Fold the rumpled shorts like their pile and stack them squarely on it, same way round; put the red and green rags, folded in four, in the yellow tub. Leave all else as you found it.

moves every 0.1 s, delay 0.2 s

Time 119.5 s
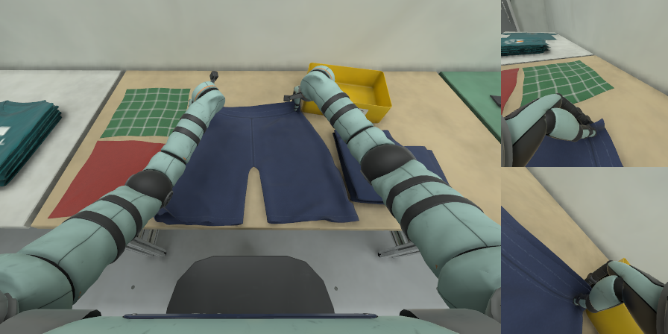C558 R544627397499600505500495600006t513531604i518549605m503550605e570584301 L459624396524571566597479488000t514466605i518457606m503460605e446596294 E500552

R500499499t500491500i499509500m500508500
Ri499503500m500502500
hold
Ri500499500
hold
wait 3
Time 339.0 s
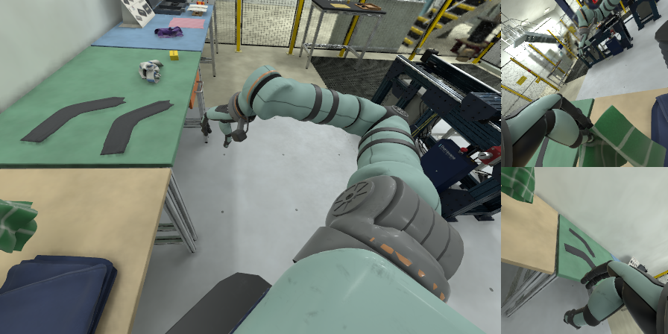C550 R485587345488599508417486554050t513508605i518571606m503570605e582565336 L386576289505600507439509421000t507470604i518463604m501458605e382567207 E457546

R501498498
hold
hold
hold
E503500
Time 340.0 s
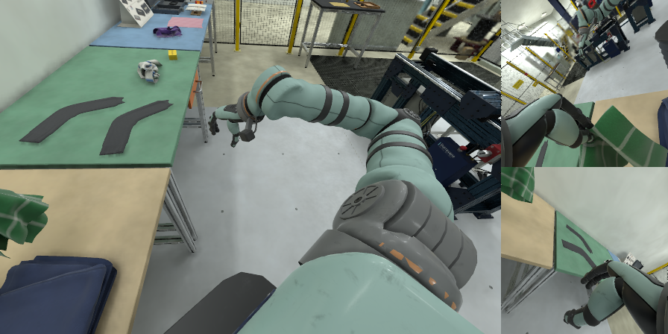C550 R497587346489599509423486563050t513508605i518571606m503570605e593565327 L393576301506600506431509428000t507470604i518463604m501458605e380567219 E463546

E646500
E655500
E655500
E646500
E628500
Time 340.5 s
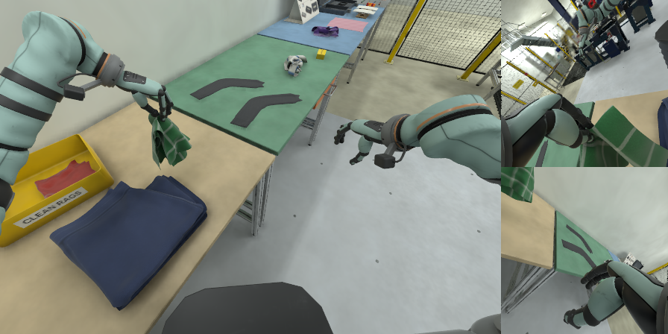C552 R576586318498599514486486598050t513508605i518571606m503570605e634565240 L469576356509600501401509493000t507470604i518463604m501458605e404567303 E506546

E604500
E573500
hold
hold
hold
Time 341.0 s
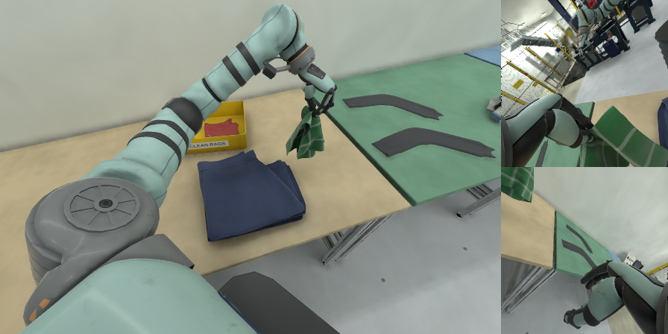C550 R613587259506599513544486589050t513508605i518571606m503570605e616565162 L546577351508600495415509551000t507470604i518463604m501458605e464567346 E541546

hold
hold
hold
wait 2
L494498503500499500500
L489497507501498501500
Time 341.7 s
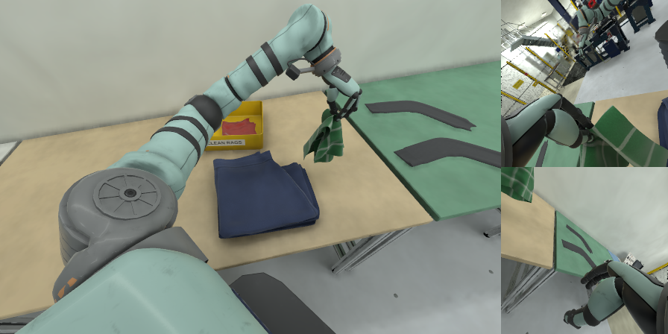C550 R614587255507599512547486587050t513508605i518571606m503570605e613565158 L551577350507600495416509554000t507470604i518463604m501458605e468567347 E543546

L483496512501497502500
L478496516501497502500
L474495518501496502500
L472494520501495503500
L471494520501495503500i497518489
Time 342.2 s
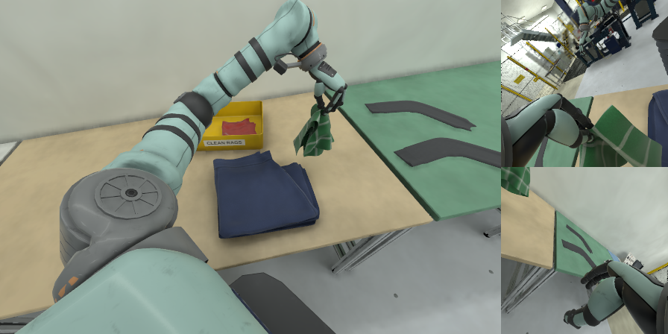C550 R614587255507599512547486587050t513508605i518571606m503570605e613565158 L541575357505600497413505549000t507470604i518463604m501458605e460565348 E543546

L471495520501495503500
L470496519502495503500
L470496519502495503500
L470496518501495503500
L470496518501495503500
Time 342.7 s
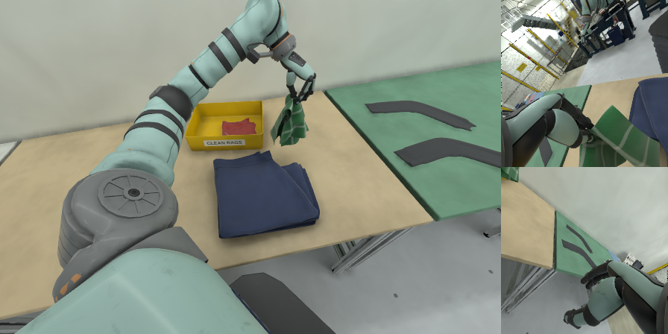C550 R614587255507599512547486587050t513508605i518571606m503570605e613565158 L525573369500600500409500540000t507470604i518463604m501458605e448560347 E543546

L470496517502495503500
L469498516502495503500
L469498515503495503500e485497496
L469498515504495503500
L469498515504495503500
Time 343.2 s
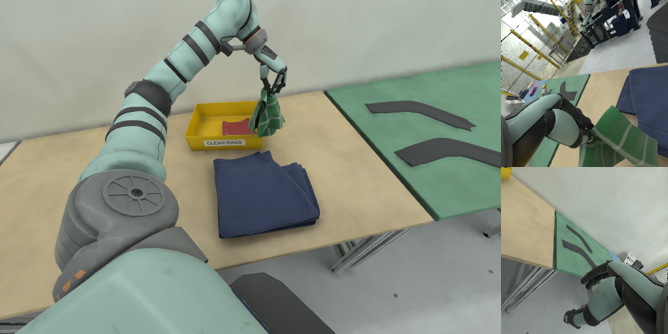C550 R614587255507599512547486587050t513508605i518571606m503570605e613565158 L508573379495600503405494531000t507470604i518463604m501458605e438557345 E543546

L468498515504494503500
L468498514504494503500
L468498514504495503500
L467498514504495503500
L467498513504494503500
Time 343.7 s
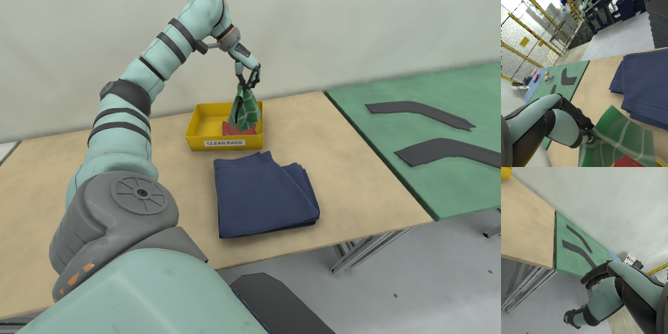C550 R614587255507599512547486587050t513508605i518571606m503570605e613565158 L490573388489599509403487520000t507470604i518463604m501458605e428554342 E543546

L467498512504495503500
L467498512504495503500
L467498511504494503500
L467498510504494503500
L467498510504495503500e490498492
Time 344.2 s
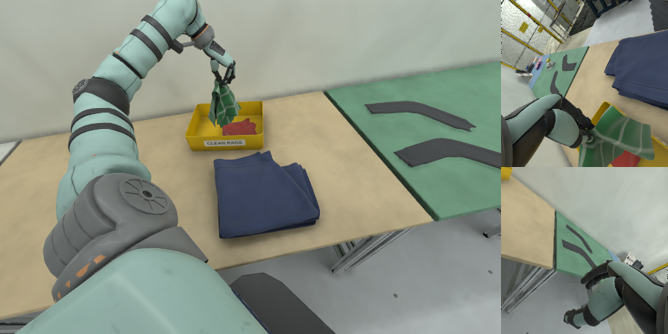C550 R614587255507599512547486587050t513508605i518571606m503570605e613565158 L472573396483597515402482509000t507470604i518463603m501458605e420550337 E543546

L467498510504495503500
L467499509504495503500
L466498508505495503500
L464499508505497504500
L461500507505498505500
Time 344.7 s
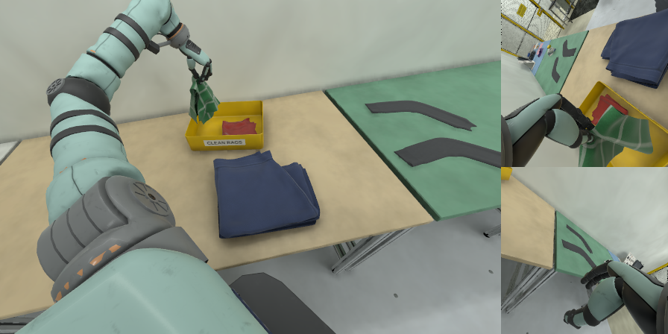C550 R614587255507599512547486587050t513508605i518571606m503570605e613565158 L453572402477595521403477497000t507470604i518463603m501458605e413547332 E543546

L459501507505498505500
L457501507505499505500
L458502506504499505500
L460504505504498505500
L465505504505498505500
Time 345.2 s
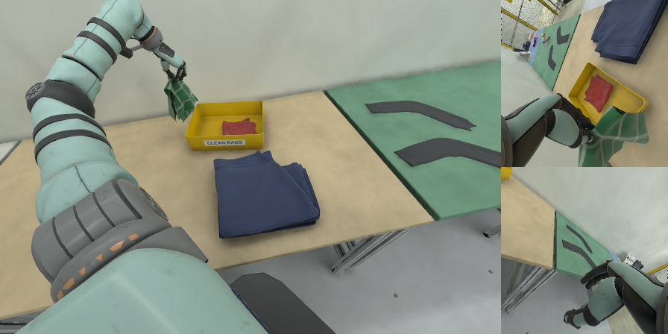C550 R614587255507599512547486587050t513508605i518571606m503570605e614565158 L430573408469591528405470492000t507470604i518463603m501458605e409547329 E543546

L471505503505499506500
L479506501505498506500
L488510500505498506500
L495518499504498507500
L498524498503497507500
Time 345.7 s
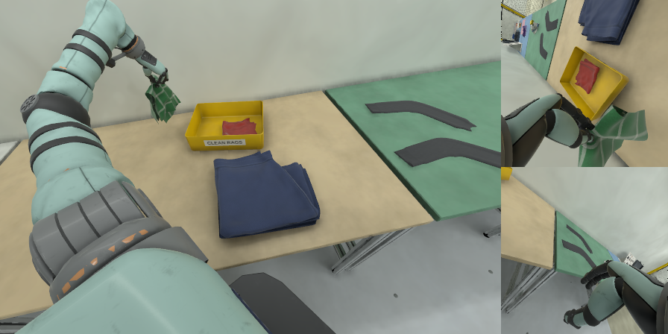C550 R614587255507599512547486587050t513508605i518571606m503570605e614565158 L415578410459584535409462486000t507470604i518464603m501458605e405552326 E543546

L499522498502497505500
L500516499501499504500
L501508499501500502500
hold
L500498498
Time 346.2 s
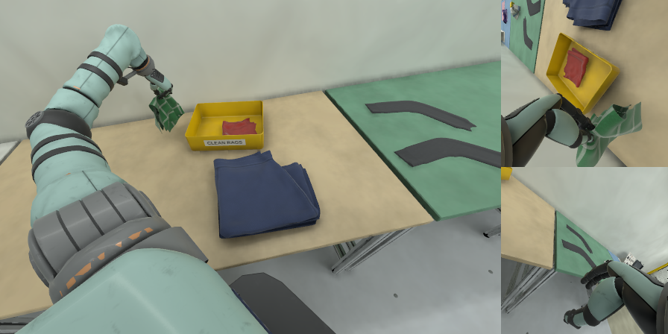C550 R614587255507599512547486587050t513508605i518571606m503570605e614565158 L415589410451579536413454482000t507470604i518464603m501458605e403558323 E543546

hold
hold
hold
hold
hold
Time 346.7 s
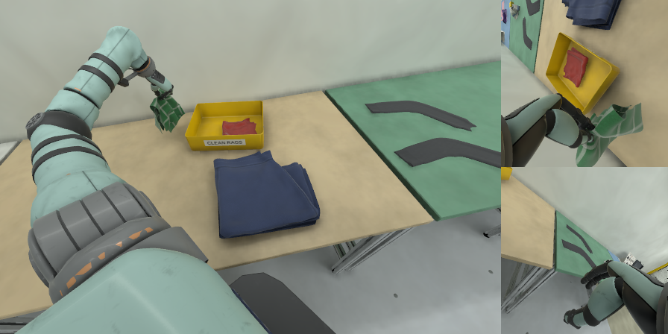C550 R614587255507599512547486587050t513508605i518571606m503570605e614565158 L415589410451579536413454482000t507470604i518464603m501458605e403558323 E543546

hold
hold
hold
hold
hold
